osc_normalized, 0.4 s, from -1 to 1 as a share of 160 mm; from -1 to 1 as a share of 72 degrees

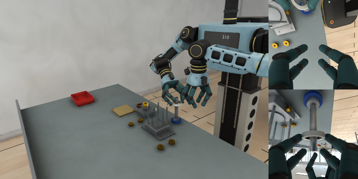R 408 5 125, 21 76 -62, -96 27 0, 44, tips 19 -29 131, 19 31 131, -19 23 130, -19 -23 130. L 413 120 157, 0 0 -100, -96 27 0, 23, tips 18 19 131, 19 -19 131, -19 -19 131, -19 19 131. Base. Camera 1025 622 530, -49 -79 -37, -83 55 -6

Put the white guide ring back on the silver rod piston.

[0.004, -0.001, -0.279, 0.000, 0.000, 0.000, 0.48, 0.000, -0.006, 0.000, 0.000, 0.014, 0.000, 0.000, 0.013, 0.000, 0.000, -0.006, 0.000, 0.000, 0.000, 0.000, 0.000, 0.000, 0.000, 0.59, 0.000, 0.000, 0.000, 0.000, 0.000, 0.000, 0.000, 0.000, 0.000, 0.000, 0.000, 0.000, 0.000, 0.000, 0.000]
